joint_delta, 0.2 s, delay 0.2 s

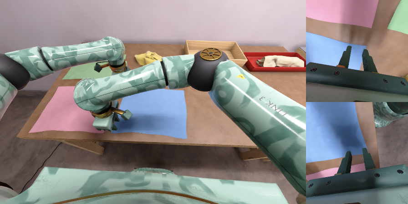R joints 96 -21 -103 82 116 -94 42, 332 173 39, -1 -1 -100, -100 1 1, 29. L joints 90 35 -91 90 112 -100 -4, 540 176 36, -1 1 -100, 100 -1 -1, 30. Torso joints 260. Base. Camera 169 4 480, 54 3 -84, 6 -100 0

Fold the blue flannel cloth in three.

R489489495480488506492500 L493499500498492506497500 B500500500
